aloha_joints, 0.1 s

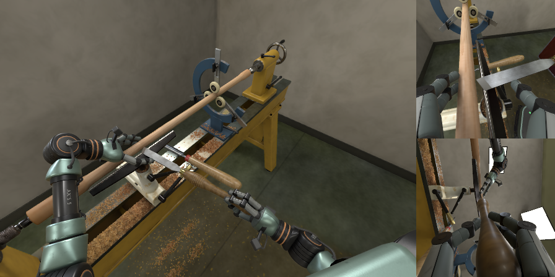R joints -41 22 116 -37 39 53, 372 -164 1116, 75 64 13, -8 -11 99, 12, tips 0 -15 143, 12 12 144, -12 16 146. L joints 28 0 87 -134 89 -151, 624 70 1137, 31 -72 -62, -93 -35 -6, 90, tips 0 54 146, 12 -54 147, -12 -52 147. Torso joints 896. Base. Head -17 46. Camera 132 -22 1659, 66 -21 -72, -29 -96 0
[0.494, -0.002, 1.516, -2.340, 1.547, -2.633, 0.72, 0.000, 0.054, 0.146, 0.012, -0.054, 0.147, -0.012, -0.052, 0.147, -0.708, 0.384, 2.022, -0.642, 0.677, 0.928, 0.09, 0.000, -0.015, 0.143, 0.012, 0.012, 0.144, -0.012, 0.016, 0.146, 0.896, 0.000, 0.000, 0.000, -0.299, 0.801]

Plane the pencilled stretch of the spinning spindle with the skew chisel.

[0.484, -0.004, 1.520, -2.330, 1.563, -2.622, 0.59, 0.000, 0.054, 0.146, 0.012, -0.053, 0.147, -0.012, -0.022, 0.145, -0.711, 0.389, 2.023, -0.632, 0.678, 0.920, 0.00, 0.000, 0.006, 0.133, 0.012, -0.002, 0.138, -0.012, -0.003, 0.138, 0.896, 0.000, 0.000, 0.000, -0.299, 0.800]
